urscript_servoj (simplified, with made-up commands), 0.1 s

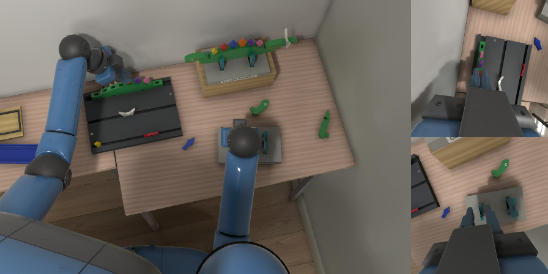R joints 4 -1 116 3 -91 -7, 503 -235 106, 40 3 -92, 6 -100 0, 28. L joints -3 34 64 25 -89 -70, 659 89 103, 12 -43 -90, -97 -26 0, 6. Torso joints 711. Base. Camera 79 -159 1336, 32 1 -95, 5 -100 1
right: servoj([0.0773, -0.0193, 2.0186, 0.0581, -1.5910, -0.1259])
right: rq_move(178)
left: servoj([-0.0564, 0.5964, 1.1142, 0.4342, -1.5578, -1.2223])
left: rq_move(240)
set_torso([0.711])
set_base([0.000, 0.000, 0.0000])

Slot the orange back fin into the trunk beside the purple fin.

left: servoj([-0.0584, 0.5981, 1.1011, 0.4339, -1.5475, -1.2249])
left: rq_move(255)
set_base([0.000, 0.000, 0.0002])
